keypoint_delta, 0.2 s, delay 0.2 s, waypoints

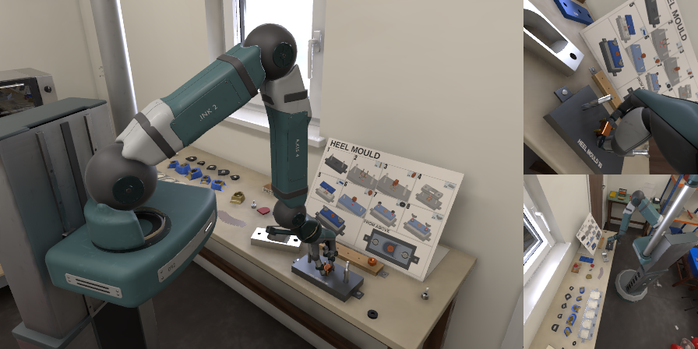R 163 644 785, 20 96 -18, 67 0 74, 14, tips 15 26 125, 15 65 126, 7 45 63. Base. Camera 682, -1 43 90, 100 2 0

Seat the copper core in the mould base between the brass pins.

R501500501482500481514501515t500484499i500518499m500500506 B500500500
